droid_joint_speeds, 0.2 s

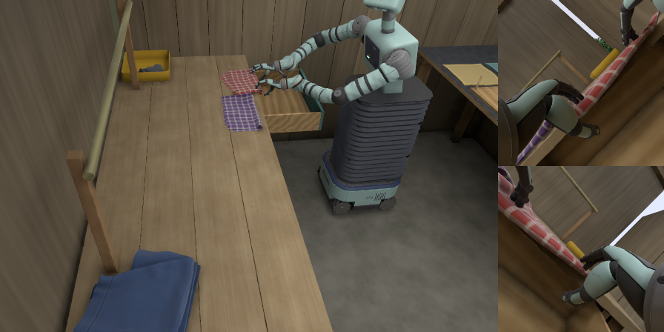R joints 48 52 -51 89 -14 -47 107, 682 -255 792, 67 0 -74, 74 0 67, 62, tips 13 5 105, 17 86 105, 4 73 105. L joints 65 5 -56 60 -18 -58 102, 680 -88 789, 66 -11 -75, -74 12 -67, 56, tips 13 -6 104, 17 -74 105, 3 -75 105. Torso joints 170. Base. Camera 1063 1789 1893, -13 -74 -66, -99 14 4

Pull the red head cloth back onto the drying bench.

[0.02, 0.00, 0.00, -0.01, 0.02, 0.01, -0.01, 0.30, 0.000, 0.009, 0.000, 0.000, 0.000, 0.000, 0.000, -0.015, 0.000, 0.03, 0.00, 0.01, -0.04, 0.02, 0.03, -0.02, 0.43, 0.000, -0.012, 0.000, 0.000, 0.014, -0.001, 0.000, 0.012, 0.000, 0.000, 0.000, 0.000, 0.00]
